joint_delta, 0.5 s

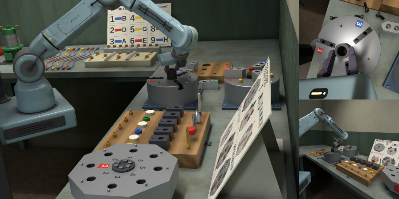R joints 10 52 -31 83 29 100 7, 605 -160 135, 10 63 -77, 99 -16 0, 34. Torso joints 514. Base. Camera -166 -1643 622, 37 86 -35, 90 -43 -9

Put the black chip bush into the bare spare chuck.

R501511503503511488495466 B500500500
